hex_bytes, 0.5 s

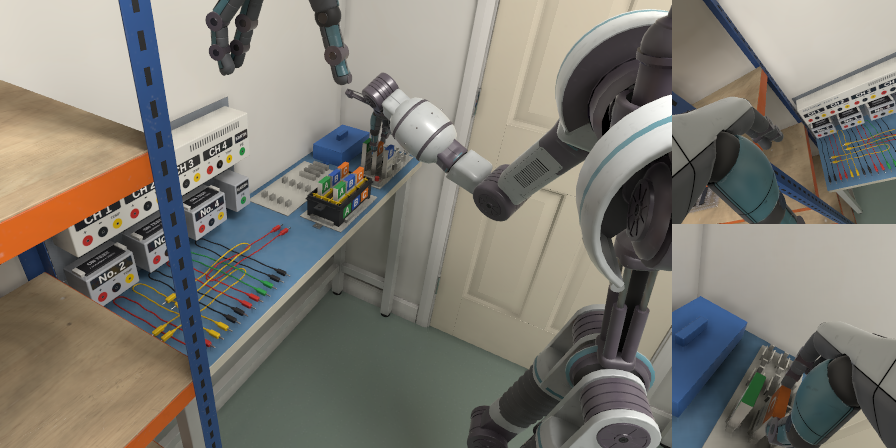R 175 735 1505, -7 100 6, 52 -1 86, 25, tips 22 26 154, 22 89 155, 8 55 93. L -54 199 617, 0 100 0, 96 0 -28, 119, tips 21 14 152, 30 -130 154, 6 -130 154. Base. Camera 1651, 2 58 81, 100 -4 0

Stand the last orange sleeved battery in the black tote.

8188036F1800800800ED780E8C27D78147507D68018017B2800800800800800800000800800800800800800800800800800800800
